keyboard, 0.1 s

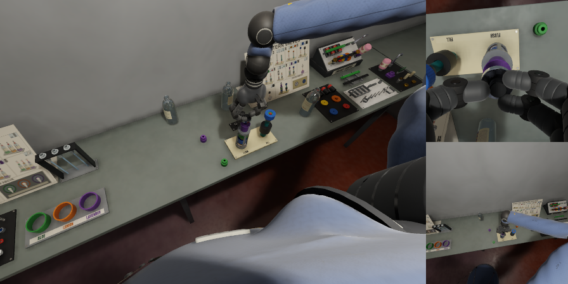R 139 661 556, 0 100 0, -96 0 -29, 10, tips 0 -19 158, 15 15 160, -15 12 160. Base. Head -21 57. Camera 892, 0 84 54, 100 0 0

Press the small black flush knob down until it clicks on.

> r1 x4
